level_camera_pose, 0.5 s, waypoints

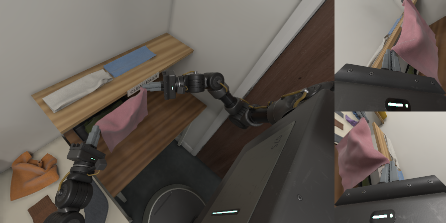R -25 486 445, -98 13 -12, -16 -94 30, 2. L -187 537 268, 5 -2 100, 44 90 0, 2. Camera 868, 11 82 56, 99 -13 0
R494621361402513488484406530002 L453634317505498600544590500002

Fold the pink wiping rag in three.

R495638365402518490480408533000 L453640320503516599535592484000
